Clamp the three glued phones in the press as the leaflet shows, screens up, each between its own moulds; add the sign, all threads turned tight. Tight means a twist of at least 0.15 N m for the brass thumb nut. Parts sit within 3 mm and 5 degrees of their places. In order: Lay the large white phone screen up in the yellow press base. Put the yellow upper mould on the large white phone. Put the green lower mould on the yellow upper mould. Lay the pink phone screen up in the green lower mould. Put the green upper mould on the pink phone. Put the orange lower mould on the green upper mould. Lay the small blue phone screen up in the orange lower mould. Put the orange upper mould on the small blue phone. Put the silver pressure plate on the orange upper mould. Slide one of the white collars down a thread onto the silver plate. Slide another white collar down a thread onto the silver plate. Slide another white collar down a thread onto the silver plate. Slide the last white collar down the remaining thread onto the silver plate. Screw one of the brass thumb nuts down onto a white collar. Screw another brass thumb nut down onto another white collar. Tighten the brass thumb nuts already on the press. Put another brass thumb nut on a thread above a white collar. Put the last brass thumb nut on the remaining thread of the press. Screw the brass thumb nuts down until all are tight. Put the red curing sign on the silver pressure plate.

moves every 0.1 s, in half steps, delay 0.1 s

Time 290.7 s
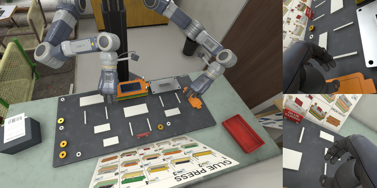C558 R476632326500600500496500400030t515525624i524570625m506570626r490541566l479539560e403606363 L576649346499600500579501561024t515473624i524434625m506434625r490460566l479461560e584609433

R493486493500502500500 L504488501500506500500t500519500i500481500m500481500
R483488478500508500500i499500500 L510490503500512500500t500522500i500478500m500478500
R467502454500514500500 L519502503500520500500
R454516432500520500500 L521512503500524500500
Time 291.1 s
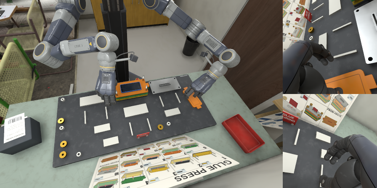C558 R474630323499600500492500400030t515524624i524569625m506570626r490541566l479539560e403605362 L578648346499600500583501555062t515491625i524414626m506414625r490460566l479461560e584608432

R446524421500522498500 L521514503500524500500
R444526419498524498500e488496502 L517512504500520500500
R445528421498524500500 L511508505500516500500
R445528421498524500500 L505504503500510500500
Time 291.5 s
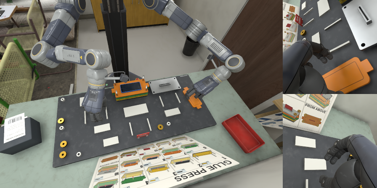C558 R463636305500600500475500403030t515524624i523570625m506570626r490541566l479539560e400605363 L582651346499600500591501541069t515495624i524411626m506411625r490460566l479461560e583605426

R446530421498524500500
R446532421498524500500
R448532420498522500500
R449532424498522500500e531482488
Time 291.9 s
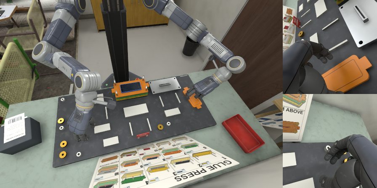C558 R451643287500600501458501409030t515524624i523570625m506570626r490541566l479539560e402605362 L583652346498600500593501538069t515496624i524411626m506411625r490460566l479461560e582604424

R454532432498522500500
R462530443498518498500
R472524459498514498500
R483516476498510500500
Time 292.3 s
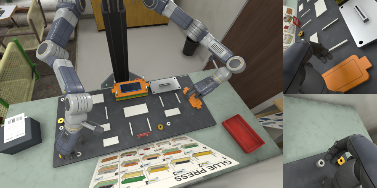C558 R442650272500600501445501417030t515524624i523570625m506570626r490541566l479539560e410601360 L583652346499600500592501538069t515496624i524411626m506411625r490460566l479461560e582604424

hold
R500500500
hold
L498498502
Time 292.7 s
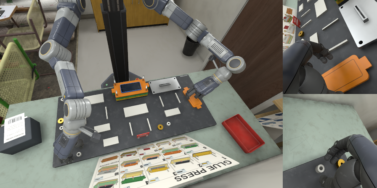C558 R441652270500600500442500418030t515524624i523570625m506570626r490541566l479539560e413600359 L583652347498600500592501538069t515496624i524411626m506411625r490460566l479461560e582604424

hold
hold
R501498504
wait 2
R498498502
hold
L498500502
L498512502
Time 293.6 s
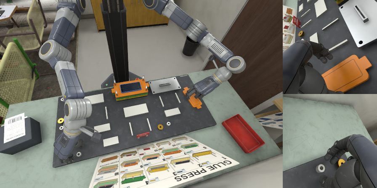C558 R441652270500600500442500418030t515524624i523570625m506570626r490541566l479539560e413600359 L583652346498600500592501538069t515496624i524411626m506411625r490460566l479461560e582604424

L498524502
L498528502498500498500
L500526502
L499516504
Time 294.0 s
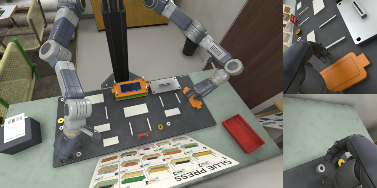C558 R441652270500600500442500418030t515524624i523570625m506570626r490541566l479539560e413600359 L583656346499600499592501538069t515496624i524411626m506411625r490460566l479461560e581606424

hold
L498502502
hold
Lt500496500i500503500m500503500
Lt500495500i500504500m500505500
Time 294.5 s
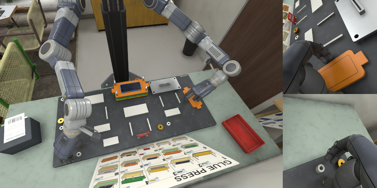C558 R441652270500600500442500418030t515524624i523570625m506570626r490541566l479539560e414600359 L583658347499600499592501538070t515496624i524411626m506411625r490460566l479461560e581607424

L498500502i500504500
Lt500495500i500504500m500505500
Lt500495500i500505500m500505500
Lt500495500m500505500
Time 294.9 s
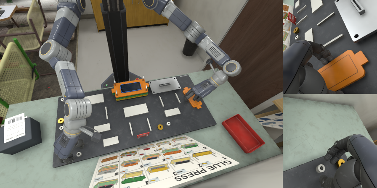C558 R441652270500600500442500418030t515524624i523570625m506570626r490541566l479539560e414600359 L583658347499600499592501538063t515494624i524416626m506415625r490460566l479461560e581607424

Lt500494500i500505500m500505500
Lt500499500i500499500m500505500
Lt500496500i500501500m500501500
Lt501491500i500503499m500503499r500499498l500500498
Lt501489500i500504500r500500497
Li500504500m500505499r500500497l501500497
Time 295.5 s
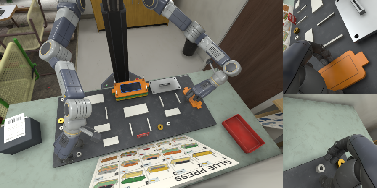C558 R441652270500600500442500418030t515524624i523570625m506570626r490541566l479539560e414600359 L583658347499600499592501538059t515493624i524419625m506419625r490460564l479461559e581607424

Lr500500497
Li499505500r500500497l501499497
Lr500500497
hold
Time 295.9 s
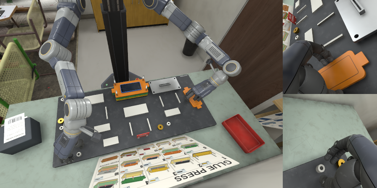C558 R441652270500600500442500418030t515524624i523570625m506570626r490541566l479539560e414600359 L583658347499600499592501538058t515492624i524419626m506419625r490460561l479460555e581607424

Lr500499497l500500498
hold
hold
Lr500499498l500499498
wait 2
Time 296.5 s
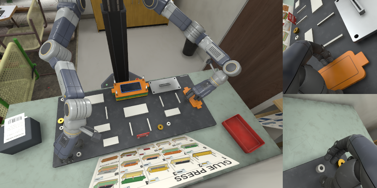C558 R441652270500600500442500418030t515524624i523570625m506570626r490541566l479539560e414600359 L583658347499600499593501538058t515492624i524419626m506419625r490459557l479459552e581607424

Lr499498499l500499499
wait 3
L498488502
L496474503500496500500
L490468501500484500500
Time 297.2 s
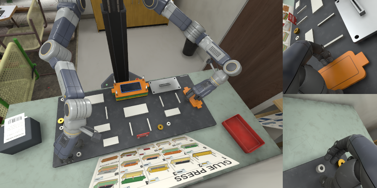C558 R441652270500600500442500418030t515524624i523570625m506570626r490541566l479539560e414600359 L583657347499600499592501538058t515492624i523419626m506419625r490457555l478458551e581606424

L482470501500472500500e515506532
L476474499498466500500t500492499i500505499m500505500
L469478498498464500500t499498500i501503500m500502501r500503511l501503509
L478488499500476502500t499497500i501505500m500504501
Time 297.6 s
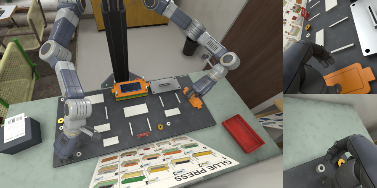C558 R441652270500600500442500418030t515524624i523570625m506570626r490541566l479539560e413601359 L579651346500600499582501557039t516480624i523426625m506425625r490457556l478458551e584608431

Lt500498500i500504500m500504500
Lt500497500i500505500m500505500
L498498502500500500500t500497500i500505500m500505500
L498498502t500497500i500504500m500505500
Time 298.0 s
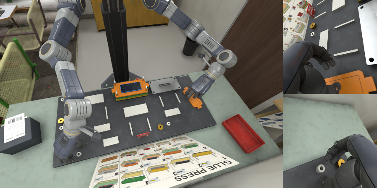C558 R441652270500600500442500418030t515524624i523570625m506570626r490541566l479539560e414600359 L577650346499600499578501563032t515478624i524431625m506430625r490460566l479461560e584610434

Lt500497500i500505500m500505500
L500494502500502500500t500509500i500488500m500488500
R496498503 L504488501500508500500t500518500i500478500m500478500
L510490503500514500500t500519500i500478500m500479500
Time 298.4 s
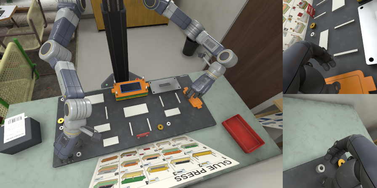C558 R441652270500600500442500418030t515524624i523570625m506570626r490541566l479539560e413600359 L577650346499600499578501562038t515480624i524428626m506427626r490460566l479461560e584610434

L517502504500522500500
R498500502 L519510505500526500500t500505500i500496500
L517510504500524500500
L513508504500518498500
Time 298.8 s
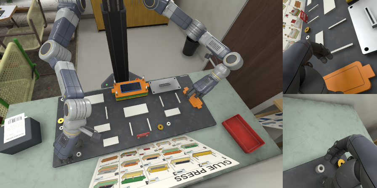C558 R441652270500600500442500418030t515524624i523570625m506570626r490541566l479539560e413601359 L581650346498600500588502548070t515496624i524411626m506411625r490460566l479461560e584607429

L509508505500514498500
L505504503500510500500
hold
hold
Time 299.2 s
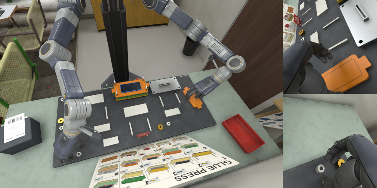C558 R441652270500600500442500418030t515524624i523570625m506570626r490541566l479539560e413601359 L583652347499600500592502540070t515496624i524411626m506411625r490460566l479461560e582604425

hold
L498512502
L498526502
L498530502
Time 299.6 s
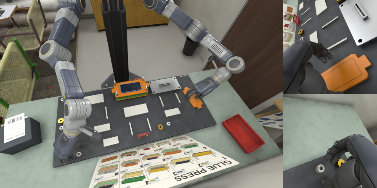C558 R441652270500600500442500418030t515524624i523570625m506570626r490541566l479539560e413601359 L583654347499600500592501540070t515496624i524411626m506411625r490460566l479461560e582605425

L498526502
L496514503
hold
Lt500499500
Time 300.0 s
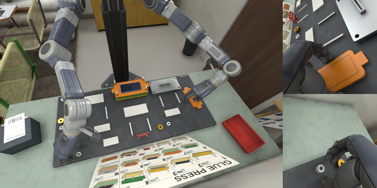C558 R441652270500600500442500418030t515524624i523570625m506570626r490541566l479539560e413601359 L583658347499600500592501540070t515497624i524411626m506411625r490460566l479461560e581607424

hold
R498498502 L498500502
Lt500493500i500504500m500505500
hold
Li500504500
Lt500494500i500504500m500505500
L498500502t500494500i500504500m500505500
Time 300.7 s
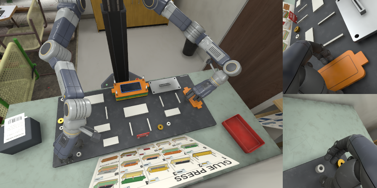C558 R441652270500600500442500418030t515524624i523570625m506570626r490541566l479539560e413601359 L583658347499600500592501540063t515493624i524415626m506415625r490460566l479461560e581607424

Li500504500m500505500
Lt500499500i500500499m500501500
Lt500494501i500501500m500502500r500500499l500500499
Lt501490500i500503500m500504499r500500497l500500497
Lt501489500i500504500l501500497
Lr500500497
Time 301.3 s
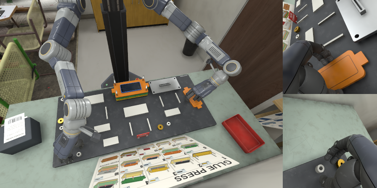C558 R441652270500600500442500418030t515524624i523570625m506570626r490541566l479539560e413601359 L583658347499600500592501540058t515491624i524418625m506418625r490460564l479461558e581607424

Li499504500r500500497l501499497
hold
Lr500500497l500500498
Lr500499497l500500498
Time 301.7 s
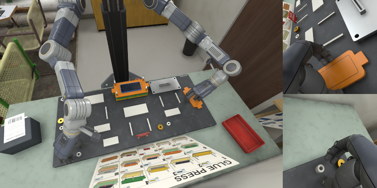C558 R441652270500600500442500418030t515524624i523570625m506570626r490541566l479539560e413601359 L583658347499600500592501540058t515491624i523418625m506418625r490460561l479460555e581607424

hold
Lr500499497l500499498
hold
hold
Li500504500r500499499l500499499
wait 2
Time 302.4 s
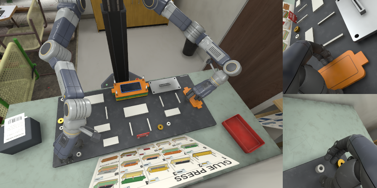C558 R441652270500600500442500418030t515524624i523570625m506570626r490541566l479539560e413601359 L583658347499600500592501539058t515491624i524418626m506418625r490458557l478459551e581607424

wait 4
L496488503500498500500
L496474503500494500500
L492468501498484500500e513496520
L484470500498472500500t500491499i500504499m500505499r500499499
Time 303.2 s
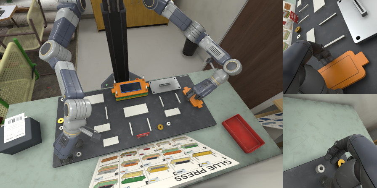C558 R441652270500600500442500418030t515524624i523570625m506570626r490541566l479539560e413601359 L583656347499600500591501541056t515489625i524418626m506418625r490458556l478458551e582607425

L474476500500466500500t500493499i500505499m500506500
L469480498500466500500t499499500i500503500m500502501r500502510l501502508
L480488501500480500500t499498501i500504501m500503501
L492494501t499498501i500504501m500504501
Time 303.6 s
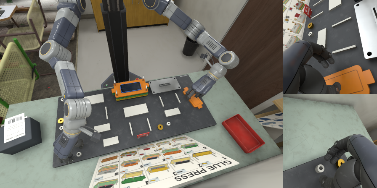C558 R441652270500600500442500418030t515524624i523570625m506570626r490541566l479539560e413601359 L578651346500600500579501561039t516479624i523425625m506425625r490458558l478459553e584610434

Lt500497500i500505500m500505500
Lt500495500i500506500m500505500
Lt500495500i500506500m500505500
Li500506500m500505500
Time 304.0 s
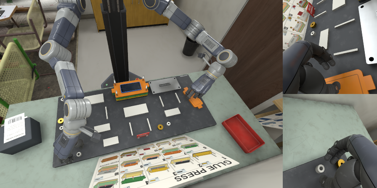C558 R441652270500600500442500418030t515524624i523570625m506570626r490541566l479539560e413601359 L578650346499600500577501563031t515476624i523430626m506430625r490460566l479461559e584610434

Lt500496500i500506500m500505500
Lt500495500i500506500m500505500
Lt500495500i500506500m500505500
Lt500495500i500506500m500505500
